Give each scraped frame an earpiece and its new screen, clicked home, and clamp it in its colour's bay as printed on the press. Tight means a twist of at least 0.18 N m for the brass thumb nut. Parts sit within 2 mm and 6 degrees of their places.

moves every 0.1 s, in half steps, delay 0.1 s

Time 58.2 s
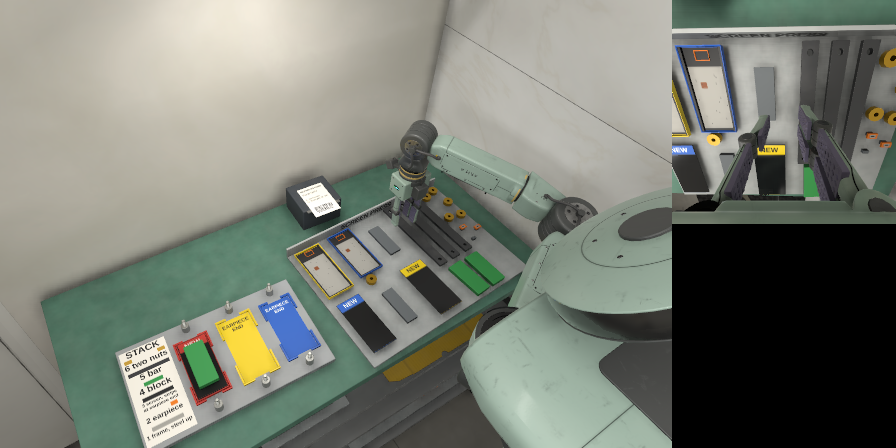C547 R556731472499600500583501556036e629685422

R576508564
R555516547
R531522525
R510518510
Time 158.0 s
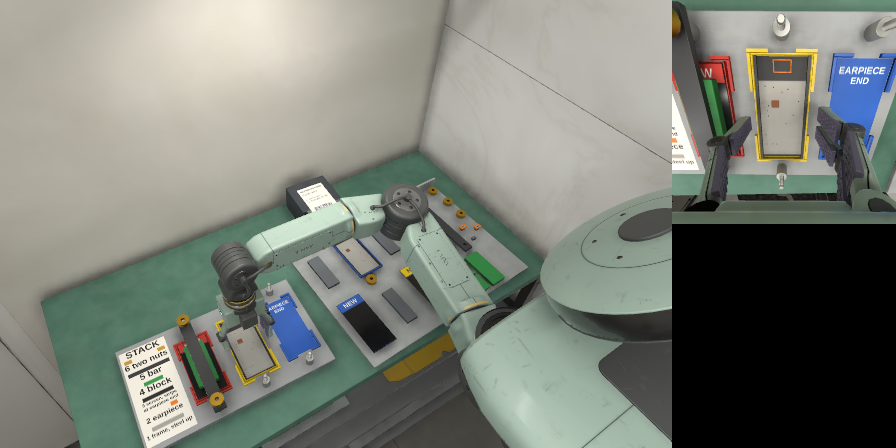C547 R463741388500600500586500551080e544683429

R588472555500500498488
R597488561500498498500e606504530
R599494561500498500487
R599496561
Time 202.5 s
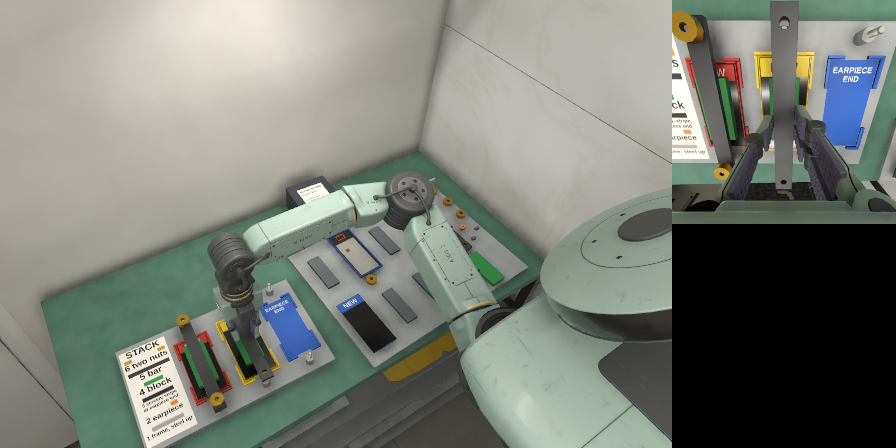C547 R461736387500600500586500551026e543673426

hold
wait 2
R500512500
R500522502
R500524502
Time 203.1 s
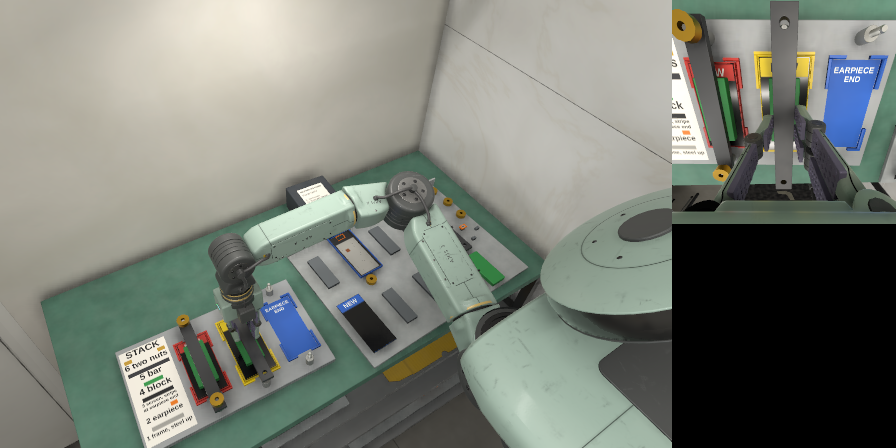C547 R461738387500600500586500551026e543674426

R500520500
R500520500
R500518500
R500510500
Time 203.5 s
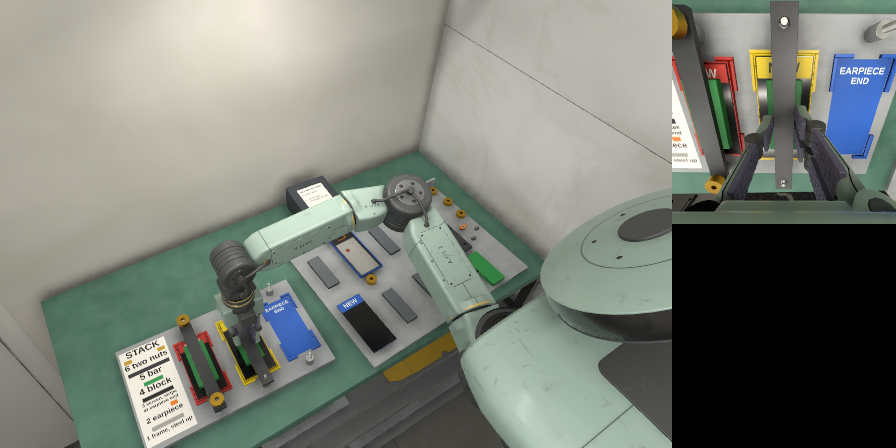C547 R461742387500600500586500551026e543676426

hold
R500500500
hold
R500500500500500500508
hold
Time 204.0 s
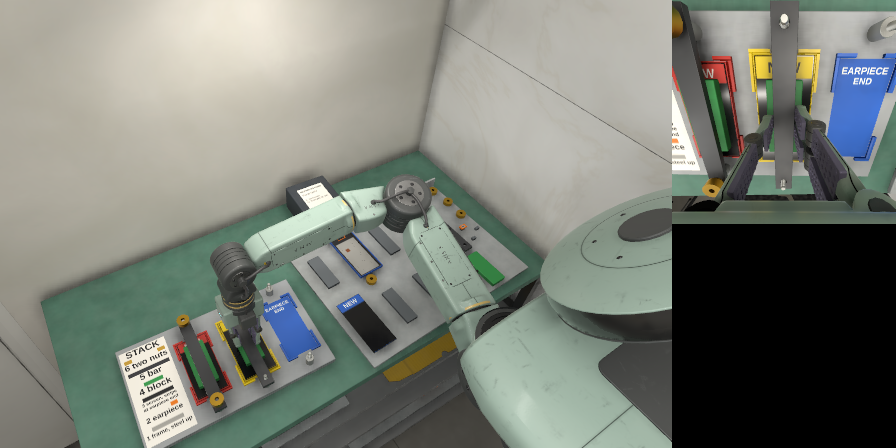C547 R461743387500600500586500551026e543677426

hold
hold
hold
hold
R502476502
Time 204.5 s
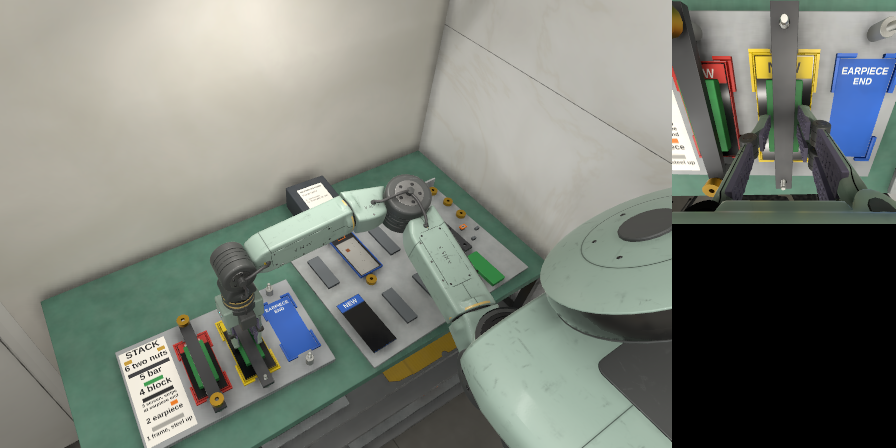C547 R461743387500600500586500551034e543677426

R509454506
R533450526500496500500
R561466547500494498500
R578480563500492500500
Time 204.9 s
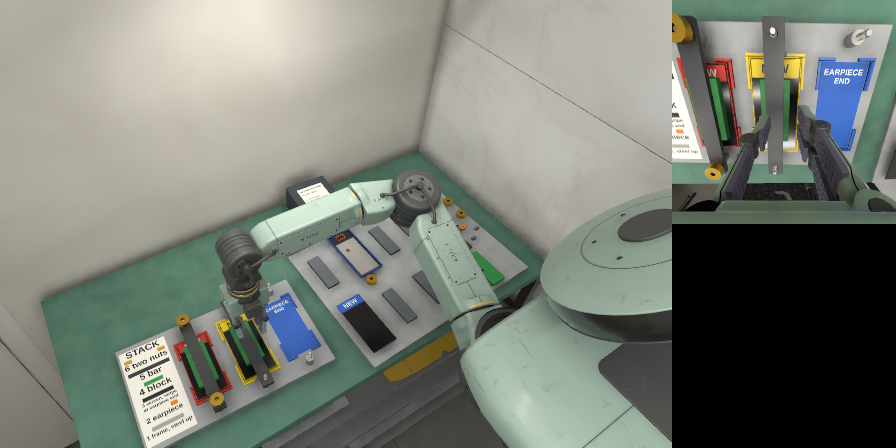C547 R466735391500600500585500553034e547673427

R585490566500490500500
R589494569500490500500e603508525
R587494569500490498500e602514521
R587494569500490498500e600510512
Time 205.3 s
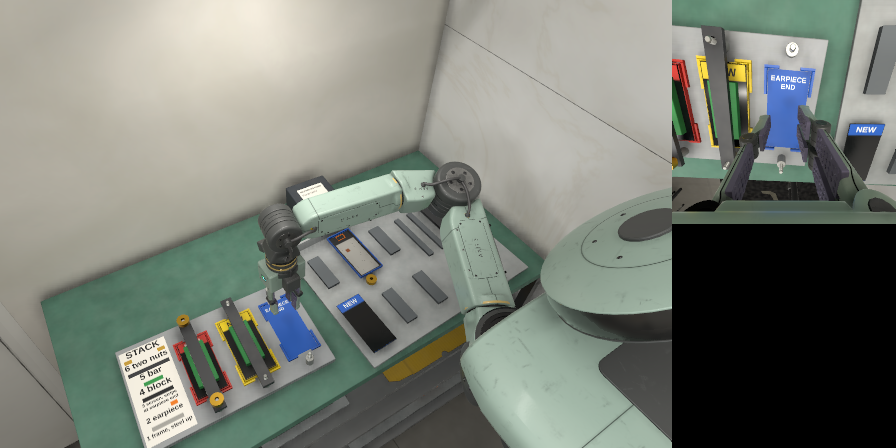C547 R484733404499600500581501558034e567672433

R589494569500490498500
R589494567500490498500
R589496567500490498500
R587496567500490498500
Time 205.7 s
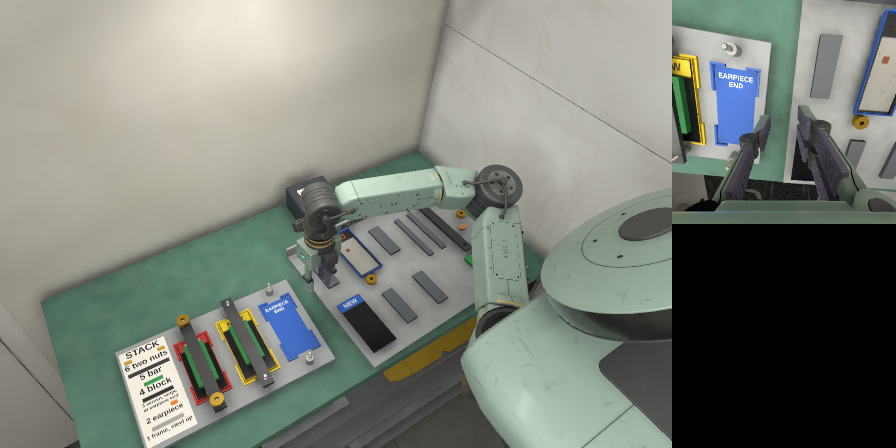C547 R502731419500600500577500564034e589674434

R587496569500490500500
R587498569500490500500
R589500569500490498500
R589498569500490498500e573522476
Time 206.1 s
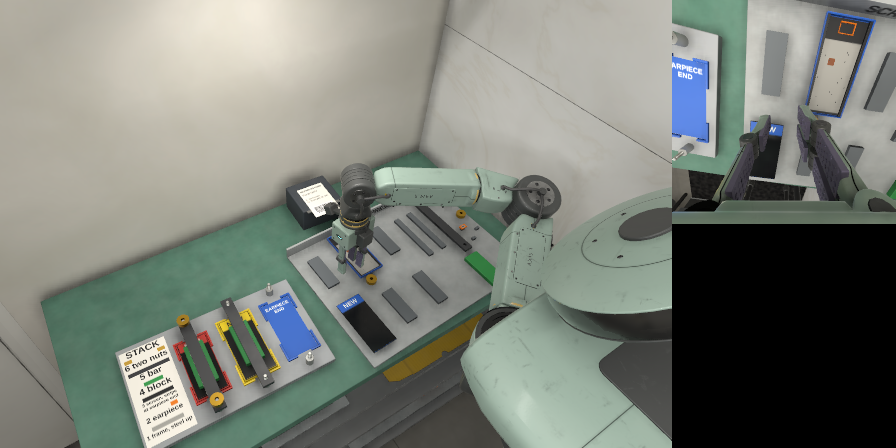C547 R521731433499600500572501570034e609678431

R585498566500492498500
R587502569500492498500
R589502569500490498500
R587502569500490500500
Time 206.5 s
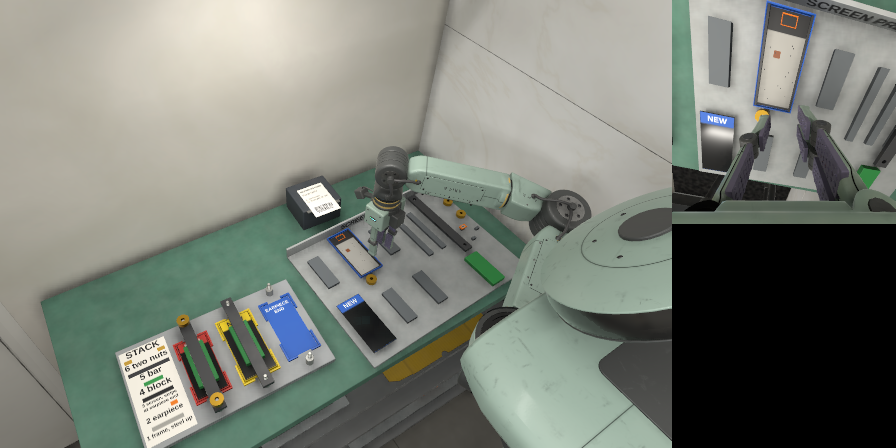C547 R539731448500600500567500574034e624682425

R585502566500490500500
R587504569500490498500
R587506569502490498500
R589506569502490498500
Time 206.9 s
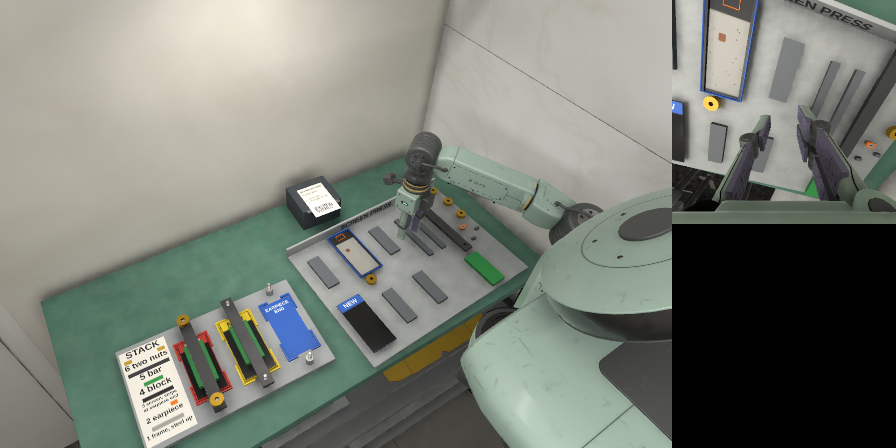C547 R558731462500600499561501579034e635685419

R587506567502490498500
R587506567500490500500
R589506569500490500500
R589506569500490498500
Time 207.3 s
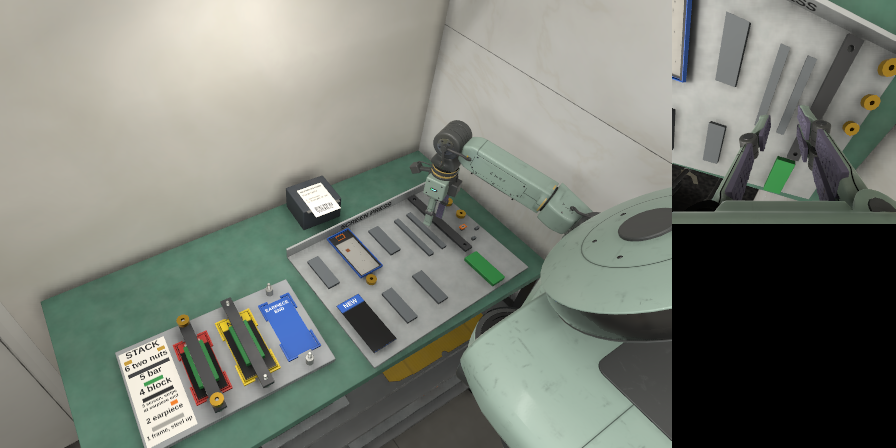C547 R576733476499600499555501583034e640687415

R585506566502490498500
R584506566502492498500
R577508560502492500500
R557518546502494498500
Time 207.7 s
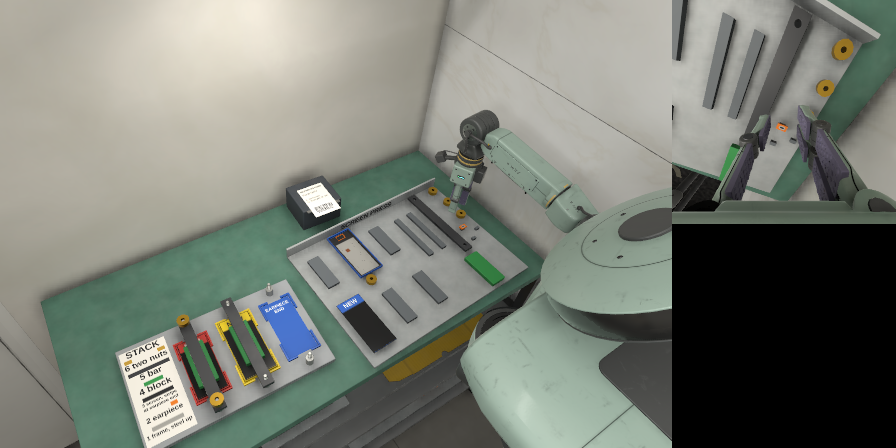C547 R594734490500600499550501587034e641688414

R531526525502496498500
R510518510
hold
hold
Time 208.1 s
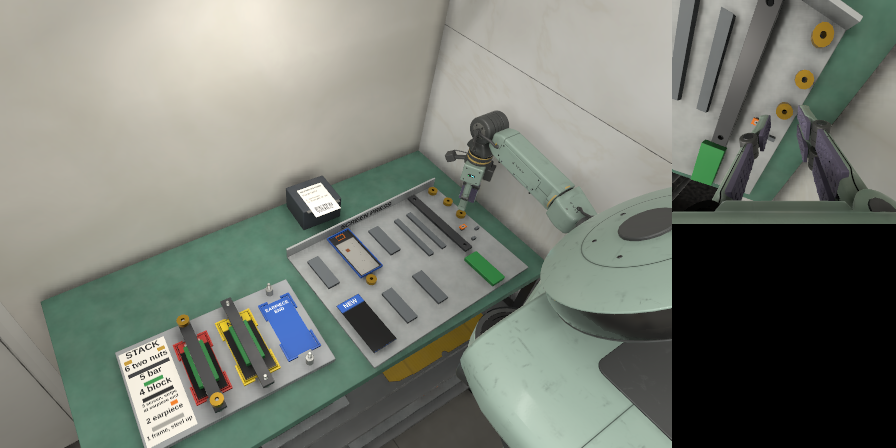C547 R601738495500600500547500588034e641690415

hold
hold
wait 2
R500514500500484500500
R500526500500472500500
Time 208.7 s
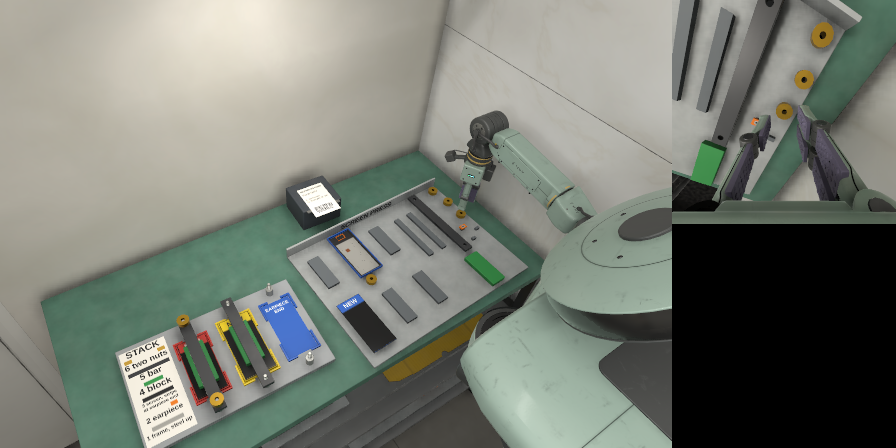C547 R601738495500600500548500588034e641690415

R500538500500474500500e504526499
R500540500500482500500e504530499
R500536500
R500528498
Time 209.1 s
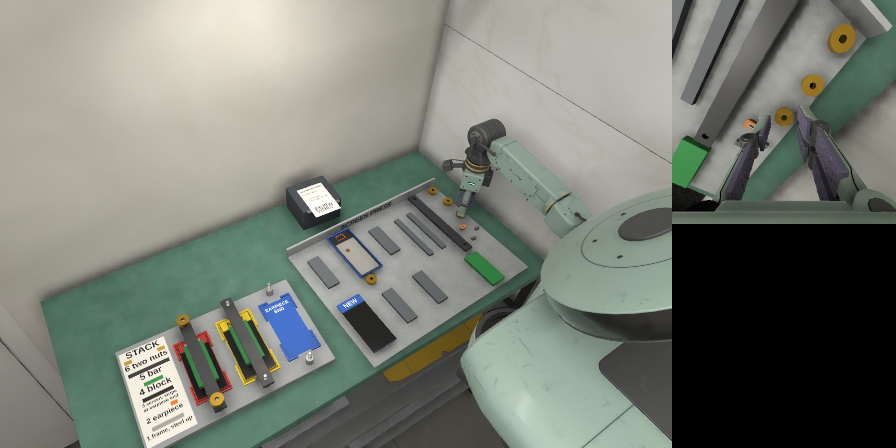C547 R601745495500600500532500595034e641695415

R500516498
R500506500
hold
hold
R500500500500500500490
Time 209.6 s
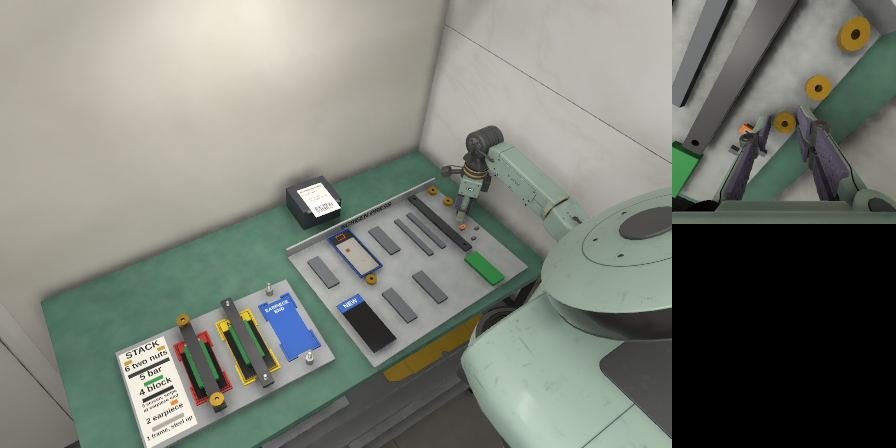C547 R601748495500600500531500595034e642697414

hold
hold
hold
hold
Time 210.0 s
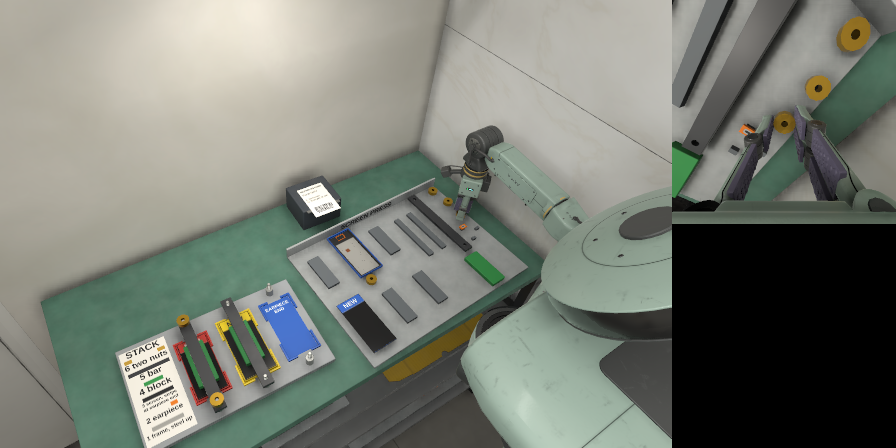C547 R601748495500600500531500595026e642697414

hold
R500474500
R498446500500498500500
R494422492500492500500
R484414482500484500500
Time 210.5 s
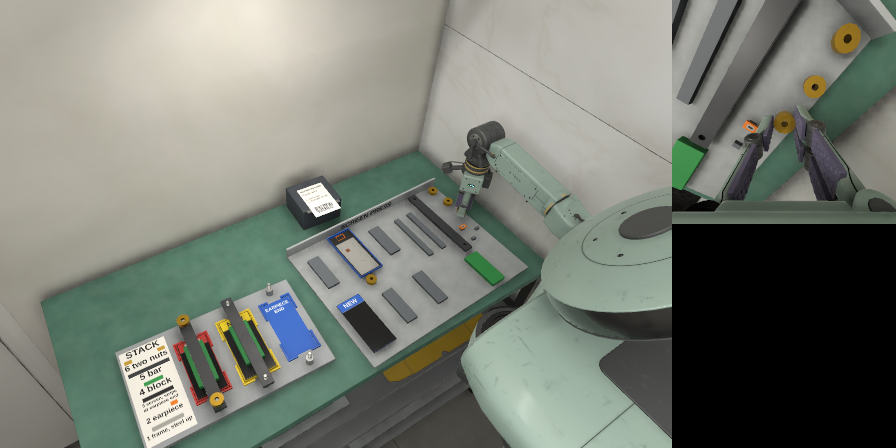C547 R601743495500600500531500595026e641694415

R465420463500470500500e500450492
R446436447498456500500e504444482
R433460432498444500500e506456483
R425478424500436500500e506458481
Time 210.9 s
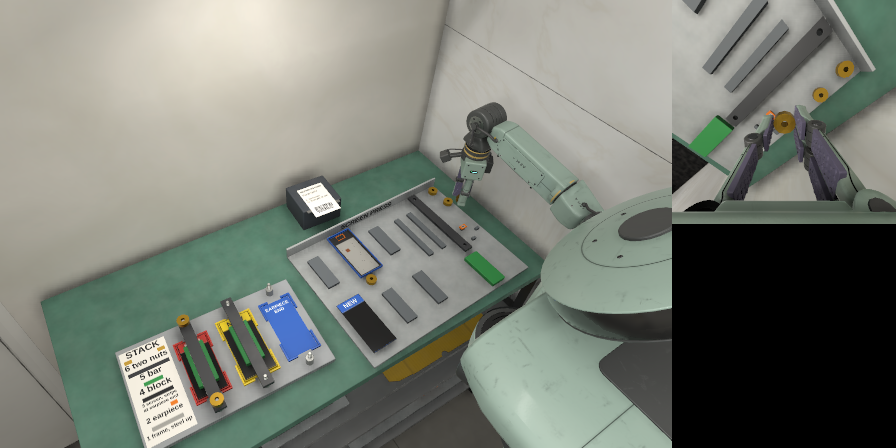C547 R594727488500600500511499599026e642684413

R420490418500432500500e505470485
R422494419498432500500
R420496418498432502500
R418496418498432502500
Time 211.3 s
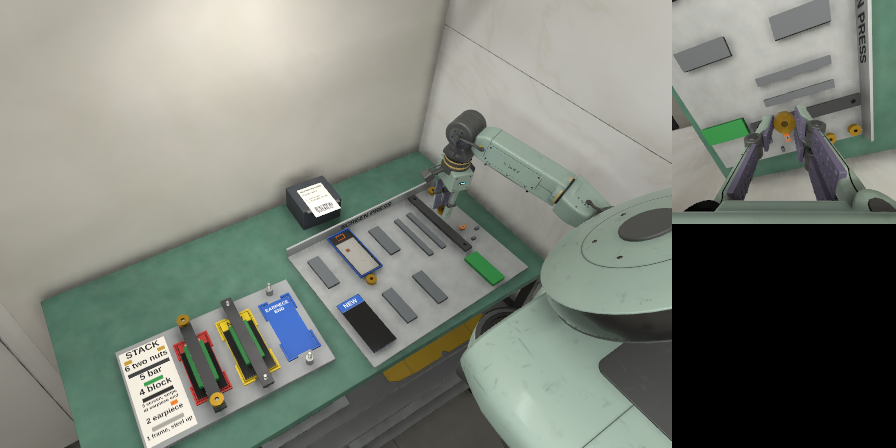C547 R578724471501600501464499593026e643678410

R418494418498432500500
R418494418498432500500
R420496418498432502500
R418498416498430502500
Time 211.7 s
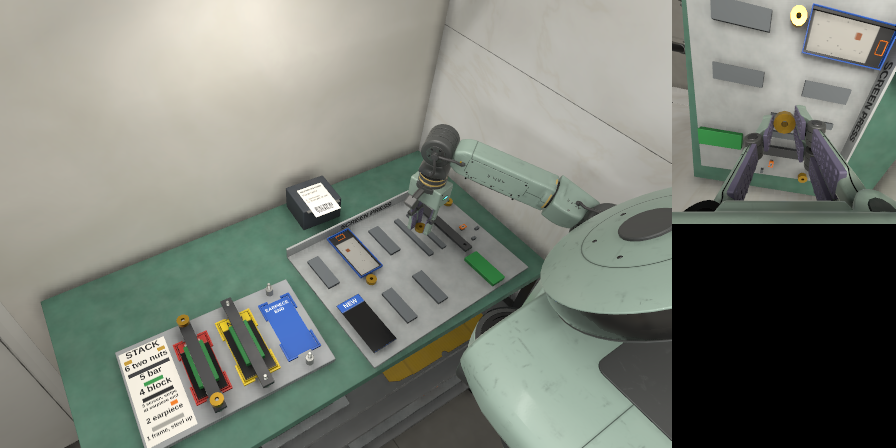C547 R561722454501600501424500565026e639678413

R420498418498432502500
R420498420500432502500
R418500418500430502500
R418500416500432500500
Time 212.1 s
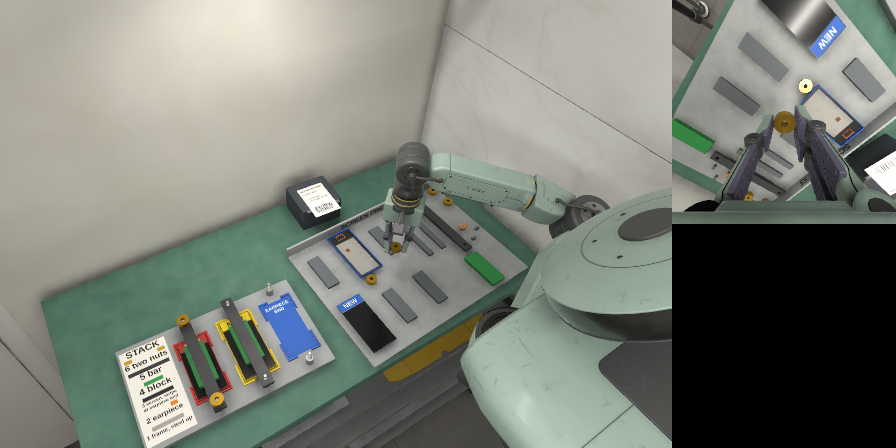C547 R544722437500600501402500520026e631679420

R420500418498432500500
R420500418498432500500
R418502416498432502500
R420504416500432502500
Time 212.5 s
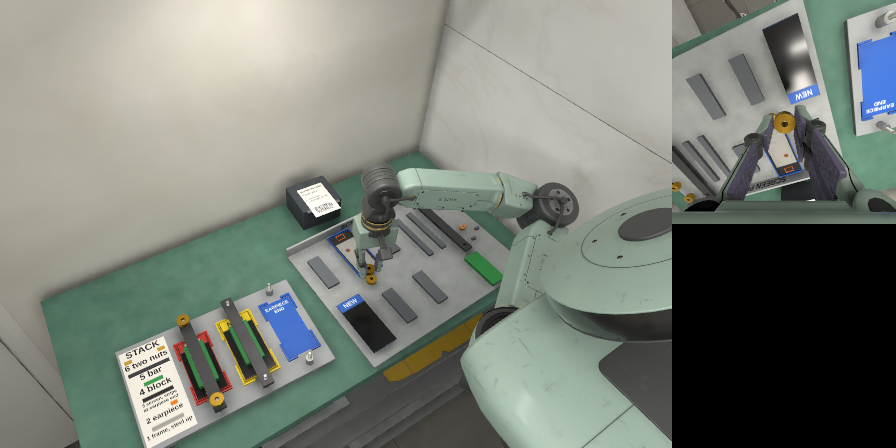C547 R527722420501600500404501471026e615679429

R422504419500432500500
R420504418500432500500
R418504418500432502500
R422506421498434502500e386500505
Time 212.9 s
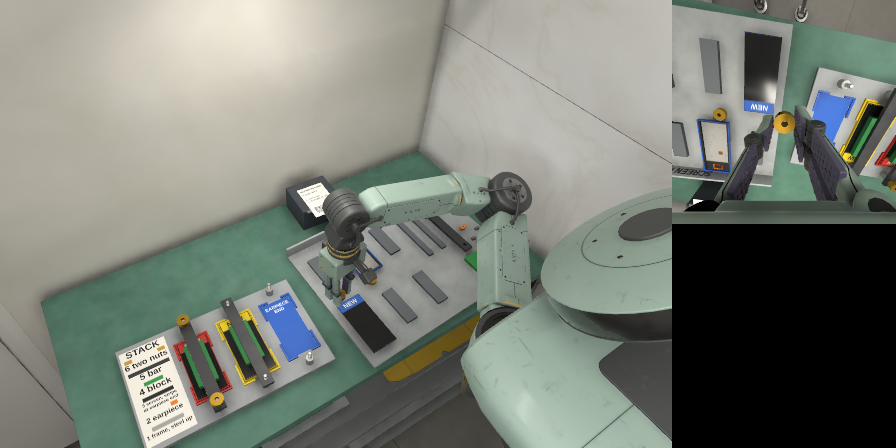C547 R510723402501600501431501428026e592679435

R420506418498432502500
R420506418500432502500
R420506418500430502500
R422506421500434500500
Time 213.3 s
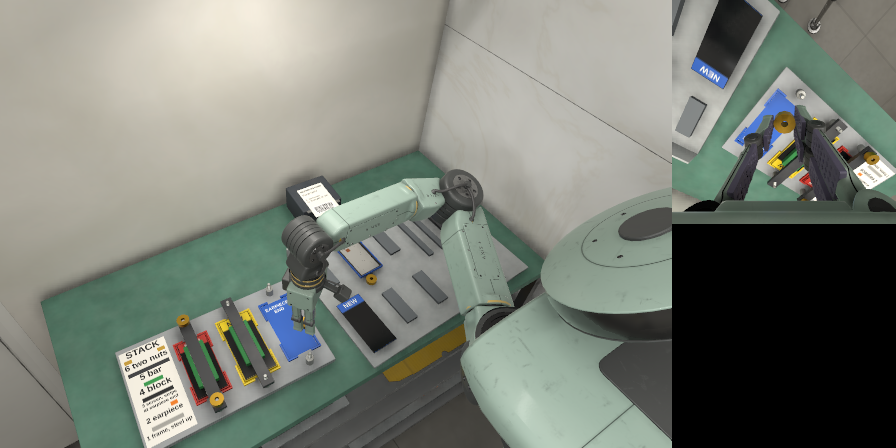C547 R493724385500600500474500404026e567680435

R422506421500434500500
R428508426500438502500
R449516445500454502500
R470524469500474502500
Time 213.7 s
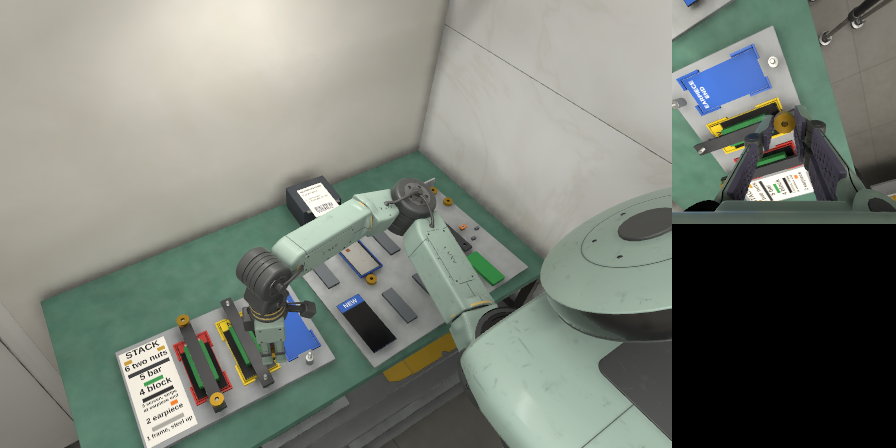C547 R477725368501600500521500402026e543681428

R486516489
R496506499500498502500
hold
hold
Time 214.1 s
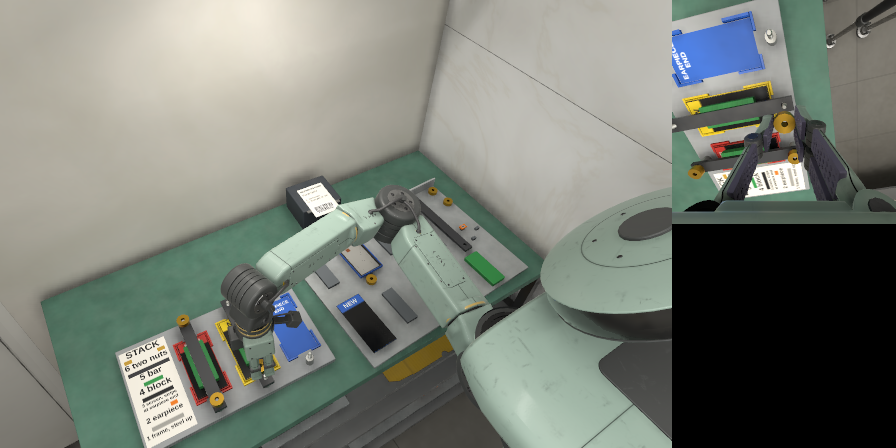C547 R473729364500600500533500406026e538683425

hold
hold
hold
R504514501
R507530504
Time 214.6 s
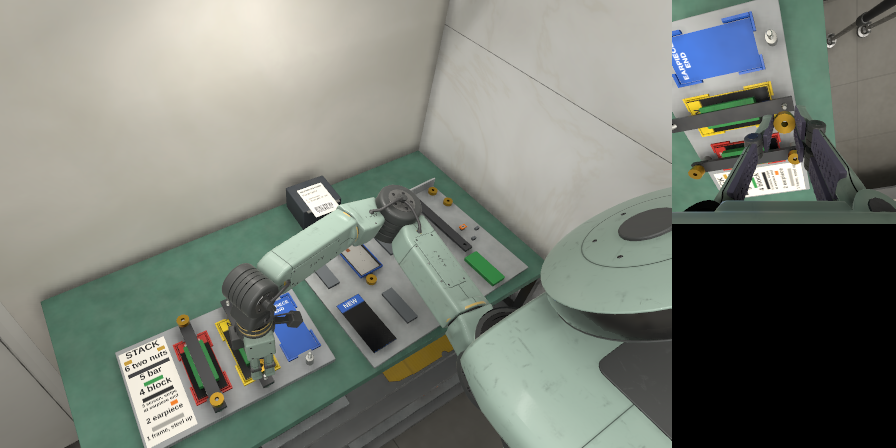C547 R473729364500600500533500406026e538683426

R507536504
R502532500
R500524500
R500518500
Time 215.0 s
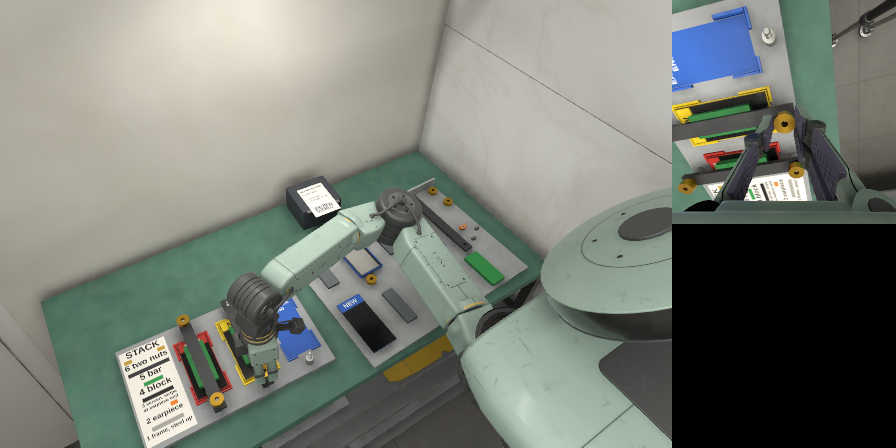C547 R474736365500600500533500405026e539687427

R500512500
R500510500
R500508500
hold
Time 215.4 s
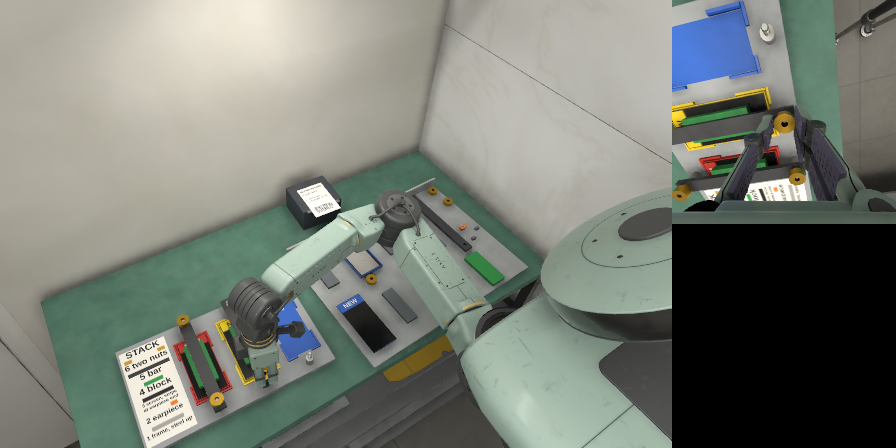C547 R474739365500600500533500406026e539688427

hold
R500502500500546500500
R500502500500592500500
R500502500500616500500
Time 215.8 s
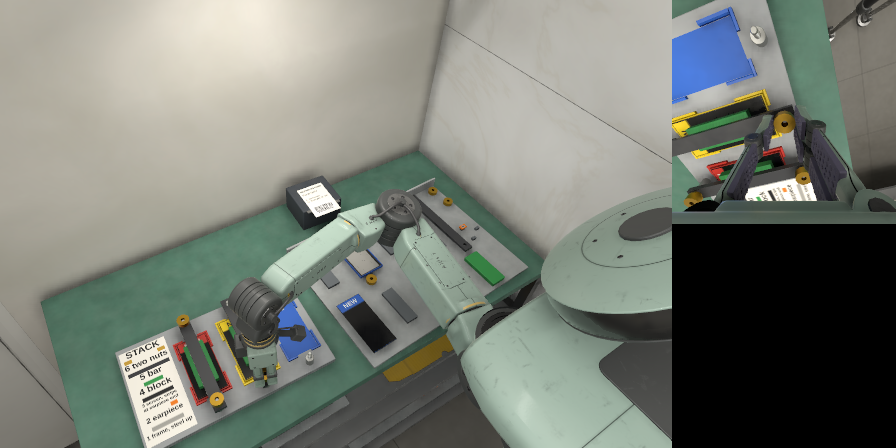C547 R474739365500600500512500401026e539688427

R500502500500614500500
R500502500500614500500
R500502500498616500500
R500502500498618500500
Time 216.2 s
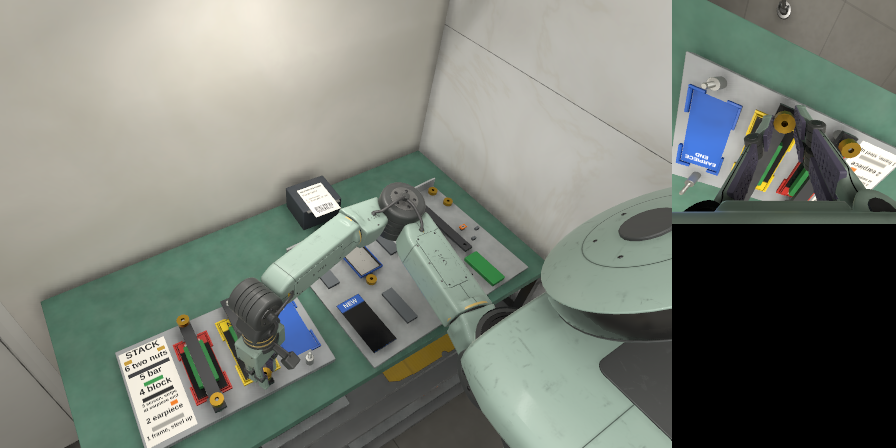C547 R475739365500600500435500424026e540683427

R500502500500614500500
R500502500500614500500
R500502500500616500500
R500502500500616500500
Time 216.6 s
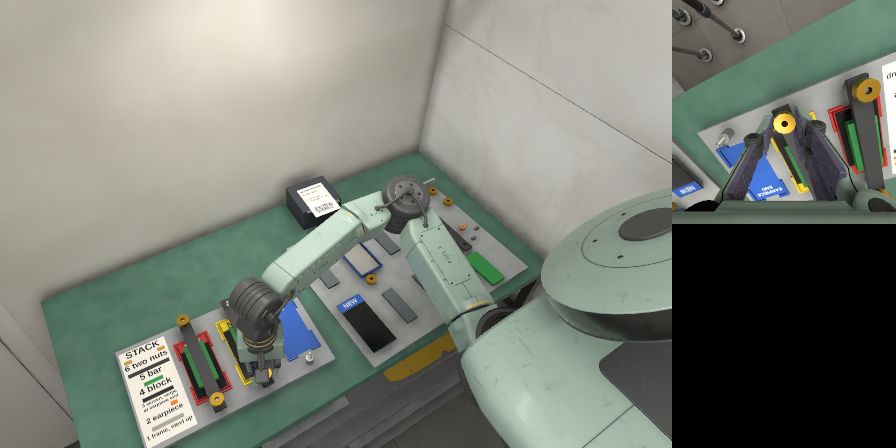C547 R475739365500600500400500498026e542677426

R500502500500614500500
R500502500500616500500e502492498
R500502500500616500500e500500500
R500502500500612498500e498496498
